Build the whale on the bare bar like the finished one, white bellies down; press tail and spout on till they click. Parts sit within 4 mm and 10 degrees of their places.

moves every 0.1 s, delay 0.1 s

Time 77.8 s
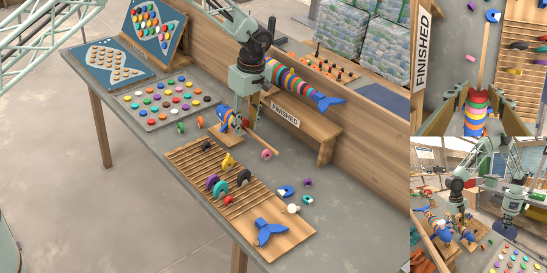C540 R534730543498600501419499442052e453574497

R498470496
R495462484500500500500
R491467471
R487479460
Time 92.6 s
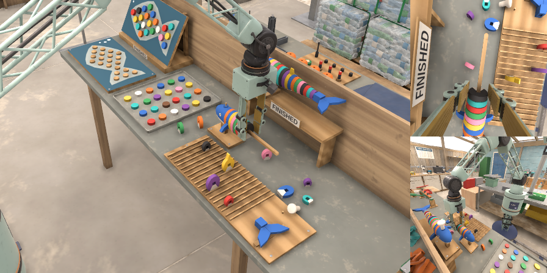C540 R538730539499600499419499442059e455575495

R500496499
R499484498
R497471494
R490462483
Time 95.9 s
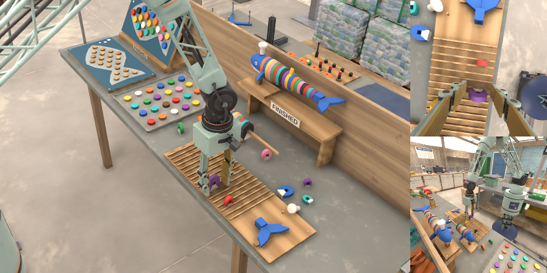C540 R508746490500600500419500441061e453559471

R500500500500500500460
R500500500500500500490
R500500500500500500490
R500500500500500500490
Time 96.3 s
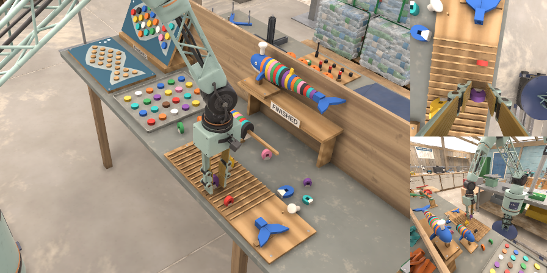C540 R508746490500600500419500441038e453559471

R503492500500500500490
R508477501500500500490
R518465504500500500490
R533464507500500500490
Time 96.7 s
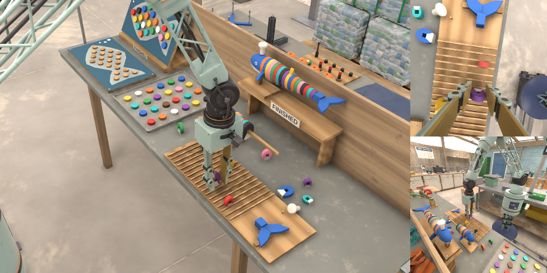C540 R510740490500600500419500441038e451556471

R545470510500500500490
R551474511500500500490
R553476512
R554479512
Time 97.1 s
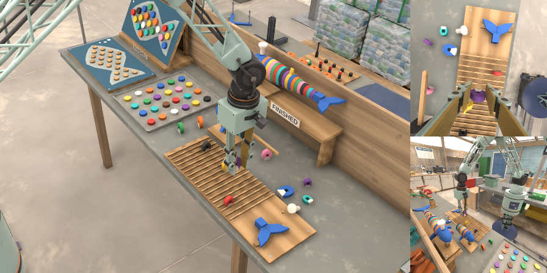C540 R528727494499600500419499441038e451556469

R554481512
R554482512
R555492512
R552508511500501498500
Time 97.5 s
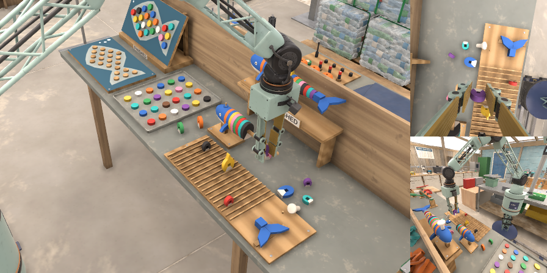C540 R550719499498600500419498441038e458565470

R542524509
R524533505
R510527502
R502515501
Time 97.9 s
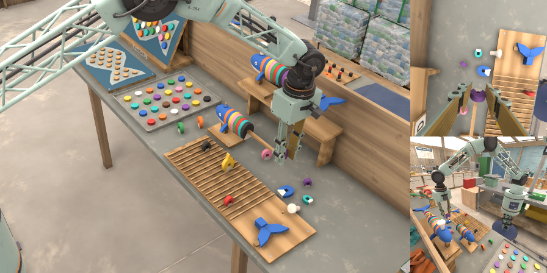C540 R564728502498600499419498442038e468581473

hold
hold
hold
R496501506499500500500
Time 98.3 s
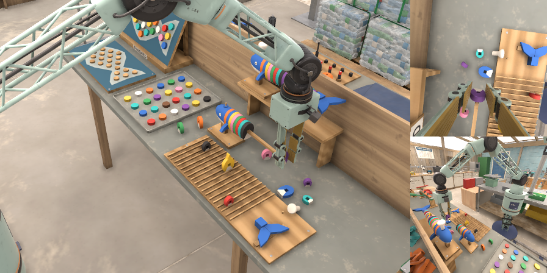C540 R564730502500600500419500442038e468582473

R492500511
R491500513
R493499511499499500500
R491500513
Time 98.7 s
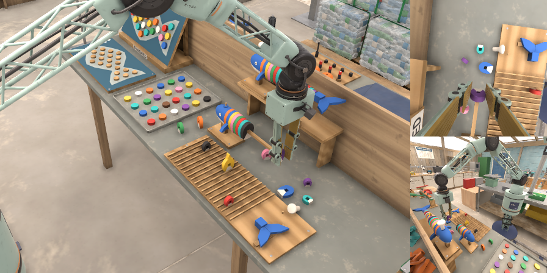C540 R561730506501600498419500442038e467581475

R486500520
R481501526501500501490
R477500532501500500490
R476500535501500500490
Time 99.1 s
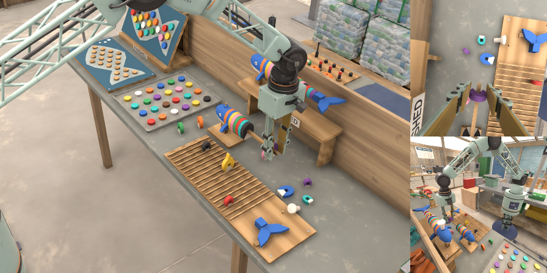C540 R555730514500600498419499441043e464579480

R475500535500500500490
R476500534500500501490
R475500534500500501490
R480500529
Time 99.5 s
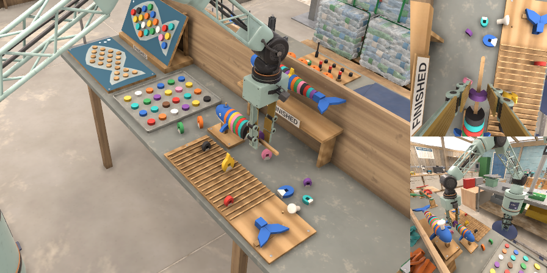C540 R545730528501600498419500441045e459576489

R484500521
R492500511
R497499504
hold
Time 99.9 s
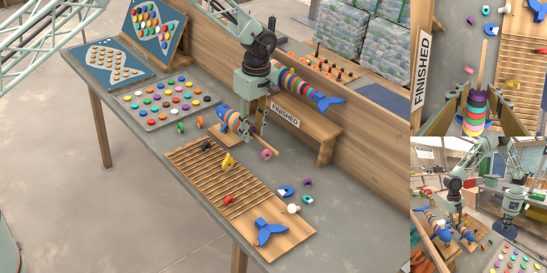C540 R540730536502600497419500442046e455574495

hold
hold
R500499501501500500519
hold
R500498501
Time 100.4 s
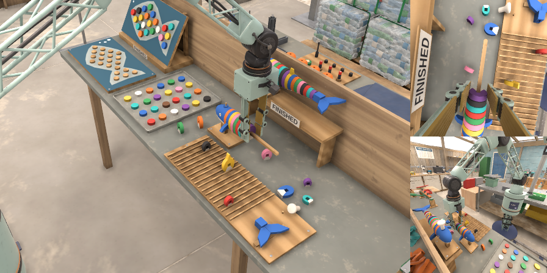C540 R540730536501600498419499441046e455574494

R500495500
R499485498
R497474495
R492470489
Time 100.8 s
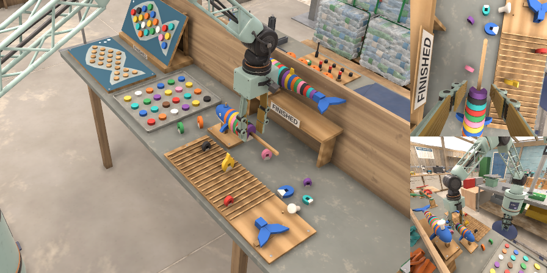C540 R539728536501600498419500441065e454573494

R487475482
R480486474
R474495467500500501500
R469508461
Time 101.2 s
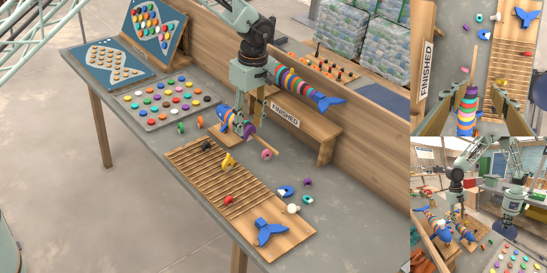C540 R534717529501600499419501441065e448562488

R469518459500500501500
R476527469500500502500
R486530482500500502500
R495521494
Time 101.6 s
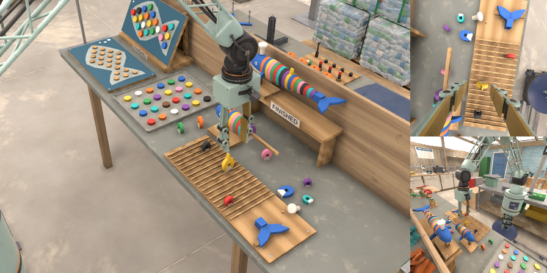C540 R522723514502600500419502441065e446555481

R498508498
hold
hold
hold
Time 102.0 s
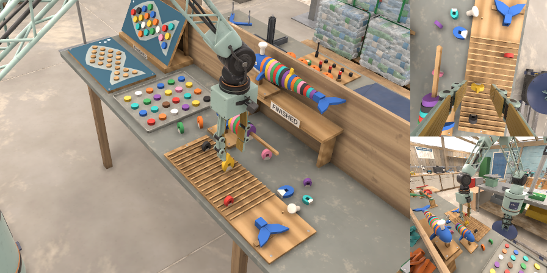C540 R521729512500600500419500441065e448557481

hold
R500519501
R500537501
R501547501
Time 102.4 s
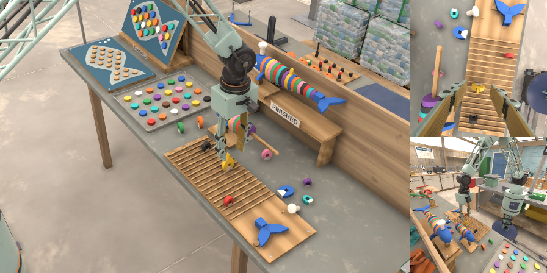C540 R521730512500600500419500441065e449558481

R500538500
R499521499
R500508500
R500500500
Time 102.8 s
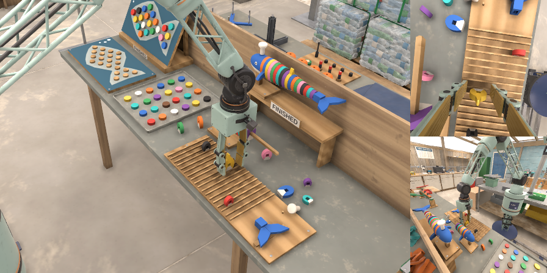C540 R521746512499600500419499441065e455568484

hold
hold
hold
R500500500500500500460
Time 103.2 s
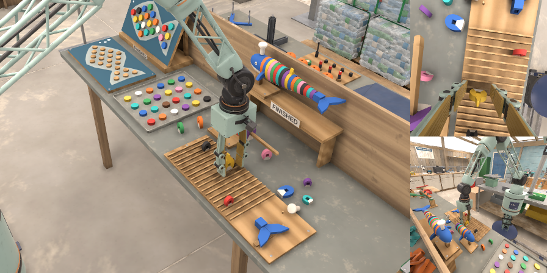C540 R521746512500600500419500441065e455568484

R500500500500500500460
R500500500500500500460
R500500500500500500460
R500500500500500500460
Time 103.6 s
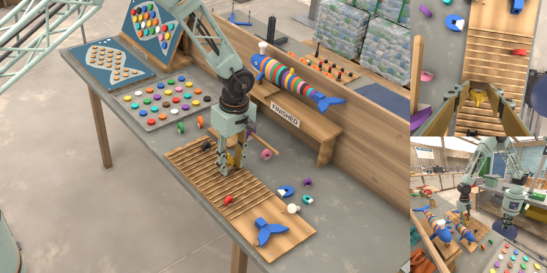C540 R521746512500600500419500441045e455568484

R500500500500500500490
R500500500500500500490
R500500500500500500490
R501491500500500500490
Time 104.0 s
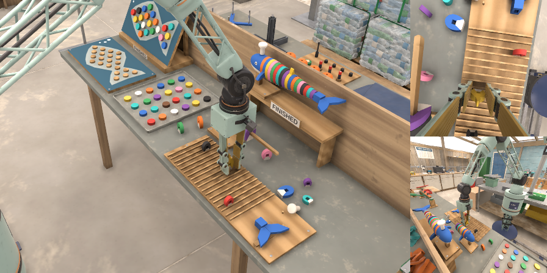C540 R521746512500600500419500441037e455568484

R504475499500500500490
R512460497
R525456494
R537460491
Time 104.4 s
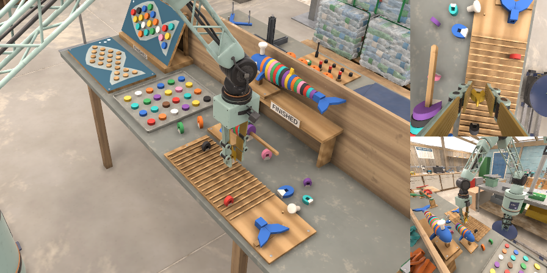C540 R524735512501600500419501441036e452563482

R546467488
R551472487
R553478487
R550486487500501499500
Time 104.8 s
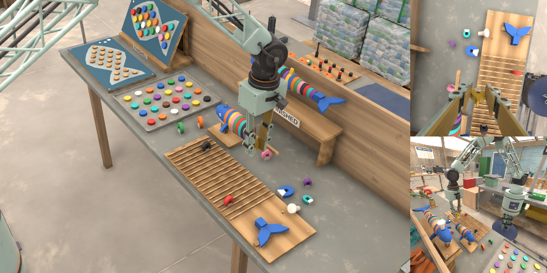C540 R543721507499600500419499441036e455564476

R544495489
R536506491
R528516493
R520525495
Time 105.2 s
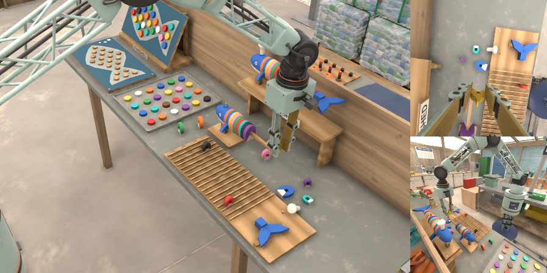C540 R560720503498600500419498442036e464574473

R512529497
R505524499
R502513500
R500503500
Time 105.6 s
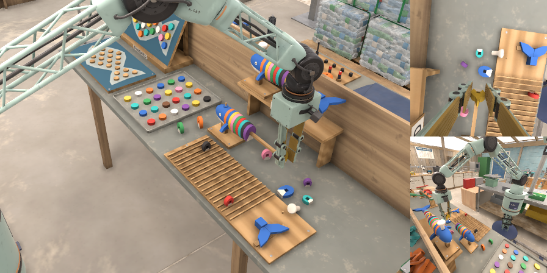C540 R564730502499600500419499442036e469582473

hold
hold
R496501505
R492501510
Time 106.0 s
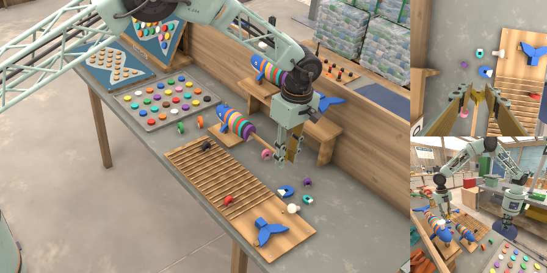C540 R564730502500600500419500442036e469582473

R491500512
R493500510
R492500511
R488500516501499501500
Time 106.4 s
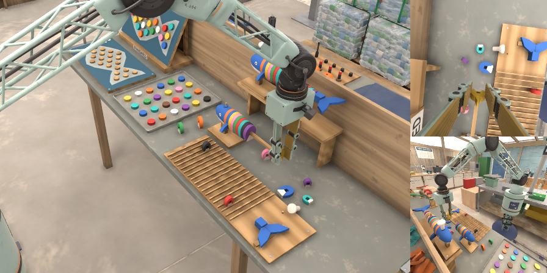C540 R561730506501600499418500442037e467581475

R483500523501499501490
R480500528501500501490
R477500533500500501490
R476500533500500501490
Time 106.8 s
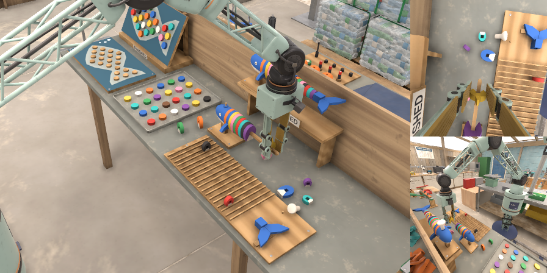C540 R554730516500600501419500442041e464578480

R477500533500500501490
R478500531500500501490
R481500526
R486500519
